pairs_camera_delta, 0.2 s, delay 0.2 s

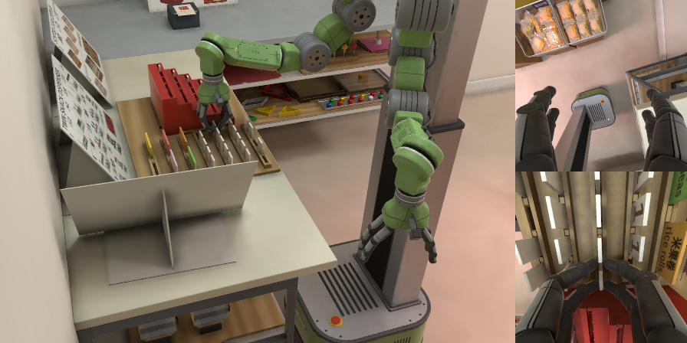R -132 -142 1787, -2 80 59, -95 17 -26, 8, tips 19 -12 147, 18 12 147, -18 11 147, -18 -11 147. L 306 176 1282, -2 80 59, -100 -2 -1, 126, tips 18 74 147, 18 -74 147, -18 -74 147, -18 74 147. Base. Camera 1872, 2 -80 -60

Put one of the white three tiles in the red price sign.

R: position x=+0 y=-1 z=-1 grip=-8 thumb thumb_x=+0 thumb_y=+8 thumb_z=+0 index index_x=+0 index_y=-8 index_z=+0 middle middle_x=+0 middle_y=-3 middle_z=+0 ring ring_x=+0 ring_y=+3 ring_z=+0 | L: position x=+0 y=+0 z=+0 | base forward=+0 left=+0 turn_left=+0.0
